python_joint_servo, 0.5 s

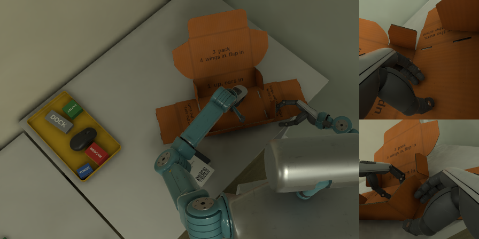R joints 7 36 -15 105 93 -35 12, 463 -141 799, -2 93 -38, 100 2 0, 46, tips 15 16 124, 21 77 125, 4 77 125. L joints 54 14 -54 86 38 -66 7, 554 1 777, 1 0 -100, -70 71 0, 38, tips 15 -20 124, 21 -72 125, 4 -74 125. Torso joints 237. Base. Camera -79 329 2180, 40 -7 -92, -18 -98 -1
right.servo_j([0.119, 0.630, -0.264, 1.825, 1.619, -0.616, 0.203])
right.gripper.move(0.046)
right.move_thumb(0.015, 0.016, 0.124)
right.move_index(0.021, 0.077, 0.125)
right.move_middle(0.004, 0.077, 0.125)
left.servo_j([0.950, 0.244, -0.941, 1.507, 0.665, -1.148, 0.118])
left.gripper.move(0.038)
left.move_thumb(0.015, -0.020, 0.124)
left.move_index(0.021, -0.072, 0.125)
left.move_middle(0.004, -0.074, 0.125)
torso.move(0.237)
base.move(0.000, 0.000, 0.000)

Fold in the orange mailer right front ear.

right.servo_j([0.163, 0.598, -0.338, 1.835, 1.588, -0.652, 0.204])
right.move_thumb(0.015, 0.017, 0.125)
right.move_index(0.021, 0.078, 0.125)
left.servo_j([0.937, 0.247, -0.944, 1.497, 0.661, -1.129, 0.112])
left.move_thumb(0.015, -0.021, 0.125)
left.move_index(0.021, -0.074, 0.125)
left.move_middle(0.004, -0.073, 0.125)
